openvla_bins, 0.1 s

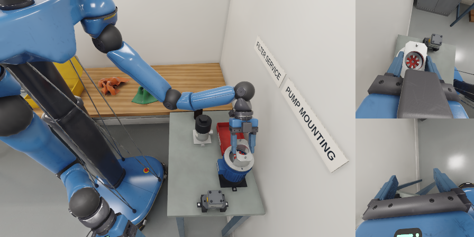R -142 410 545, 51 81 28, -85 43 29, 94. L 252 121 679, 3 99 15, -100 3 2, 58. Base. Camera 836, -4 -66 -75

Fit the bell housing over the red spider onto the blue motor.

128 128 128 128 128 128 255 128 130 130 128 128 128 129 128 128 128
